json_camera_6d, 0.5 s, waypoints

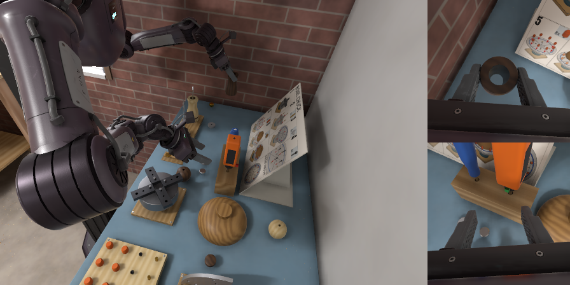R -32 36 731, 65 36 67, 33 66 -68, 59. L 83 -292 985, 55 55 62, 14 68 -72, 47. Base. Camera 680, 8 -73 -67
{"right": {"position": [-0.032, 0.036, 0.731], "rotation": [0.687, -0.661, -0.303, 0.334, 0.657, -0.676], "gripper": 0.059}, "left": {"position": [0.083, -0.292, 0.985], "rotation": [0.822, -0.485, -0.297, 0.138, 0.677, -0.723], "gripper": 0.047}, "base": [0.000, 0.000, 0.000]}

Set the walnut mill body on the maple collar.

{"right": {"position": [-0.033, 0.036, 0.730], "rotation": [0.687, -0.660, -0.303, 0.334, 0.658, -0.675], "gripper": 0.059}, "left": {"position": [0.082, -0.292, 0.983], "rotation": [0.822, -0.486, -0.298, 0.138, 0.677, -0.723], "gripper": 0.041}, "base": [-0.018, -0.036, 0.232]}
